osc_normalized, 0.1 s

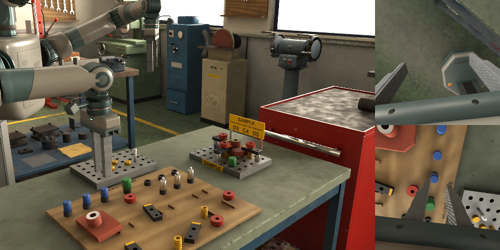R 512 -463 101, 0 1 -100, -72 70 1, 32. L 555 259 273, 0 0 -100, 0 -100 0, 128. Base. Camera 784 -1407 540, -4 95 -31, 100 5 1

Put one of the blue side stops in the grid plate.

[0.000, -0.004, -0.016, 0.000, 0.000, 0.000, 0.49, 0.000, 0.000, 0.000, 0.000, 0.000, 0.000, -1.00, 0.000, 0.000, 0.000]
